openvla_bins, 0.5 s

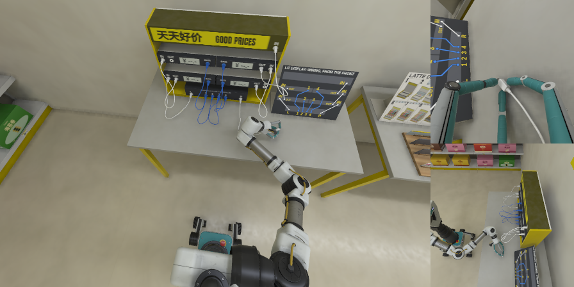R 392 -91 1104, 72 1 70, -58 57 58, 20, tips 0 -17 200, 15 8 200, -14 8 200. Base. Camera 960, 0 -45 -89

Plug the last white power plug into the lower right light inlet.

128 130 131 128 128 128 13 128 135 128 127 127 128 129 128 128 128 128 128
